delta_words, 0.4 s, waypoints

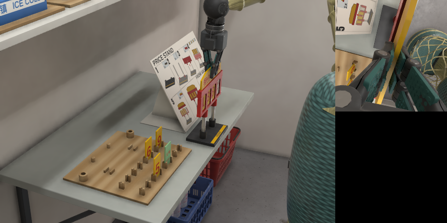R 165 611 1544, -1 100 0, 91 1 -41, 5. Base. Camera 866, 1 45 89, 100 -2 0

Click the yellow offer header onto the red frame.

R right 1 up 2 away 1 tipaway 0 close 5 B500500500
